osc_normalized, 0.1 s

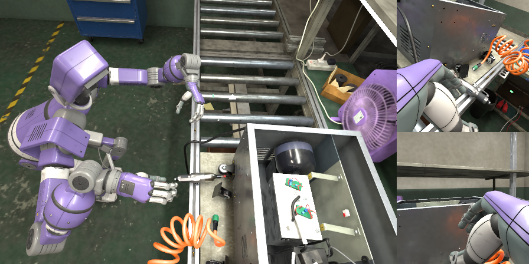R 540 -371 1045, 73 28 -62, 65 -57 51, 42, tips 15 18 124, 21 75 125, 4 76 125, -12 75 122. L 580 -38 948, -48 -58 -66, -80 59 6, 55, tips 15 -12 125, 21 -82 125, 4 -82 125, -12 -83 122. Camera 599 -615 1689, 4 56 -83, 100 0 5

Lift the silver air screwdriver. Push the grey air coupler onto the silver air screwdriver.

[0.046, 0.013, -0.046, -0.088, 0.009, 0.038, 0.23, 0.000, 0.022, -0.001, 0.000, -0.016, -0.002, 0.000, 0.000, 0.000, 0.000, 0.000, 0.000, 0.009, -0.076, -0.027, 0.022, -0.064, -0.089, -0.16, 0.000, 0.000, 0.000, 0.000, 0.000, 0.000, 0.000, 0.000, 0.000, 0.000, 0.000, 0.000]
